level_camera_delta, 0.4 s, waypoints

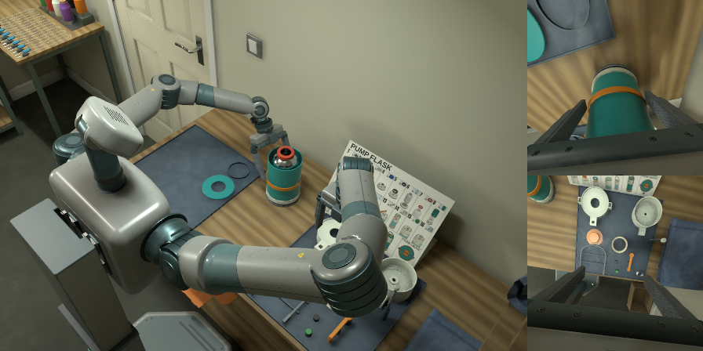R 216 1004 701, 0 100 0, 73 0 -69, 128. L 69 1279 1219, 28 90 -34, 78 0 63, 126. Base. Camera 1393, 1 73 68, 100 -1 0

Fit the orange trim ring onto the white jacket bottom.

R500500500 L500535500500500500493 B500500500
